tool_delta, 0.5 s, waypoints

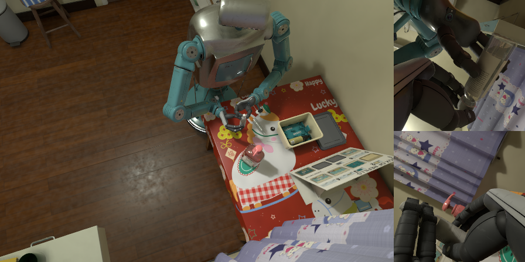R 276 1217 545, 92 -34 -22, -23 4 -97, 25, tips 16 25 124, 21 65 126, 5 66 125. L 271 1150 551, -11 -44 -89, 99 -12 -6, 16, tips 16 -29 124, 22 -62 126, 4 -58 125. Base. Camera 2061, 3 93 38, 100 -3 0

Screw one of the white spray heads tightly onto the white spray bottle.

R499500499500500500485t500520494i499486496m499494498 L499500500500500500485t499481494i498511497m500506498 B500500500
